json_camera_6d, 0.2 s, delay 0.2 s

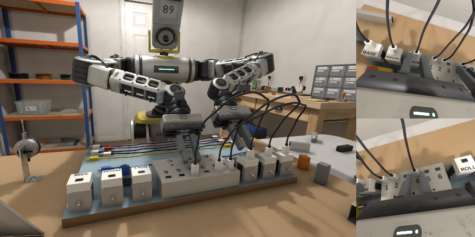R 32 96 459, 22 79 -57, -95 4 -30, 22. L 180 70 504, 23 80 -56, -95 5 -32, 22. Base. Camera 285, 3 -97 -22
{"right": {"position": [0.032, 0.096, 0.459], "rotation": [0.213, -0.609, -0.764, -0.953, 0.044, -0.300], "gripper": 0.022}, "left": {"position": [0.180, 0.070, 0.504], "rotation": [0.225, -0.599, -0.768, -0.947, 0.049, -0.316], "gripper": 0.022}, "base": [0.000, 0.000, 0.000]}

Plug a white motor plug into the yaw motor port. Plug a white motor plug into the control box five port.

{"right": {"position": [-0.004, 0.066, 0.495], "rotation": [0.386, -0.510, -0.769, -0.901, -0.030, -0.432], "gripper": 0.022}, "left": {"position": [0.176, 0.040, 0.552], "rotation": [0.091, -0.489, -0.867, -0.977, 0.126, -0.174], "gripper": 0.022}, "base": [0.000, 0.000, 0.000]}
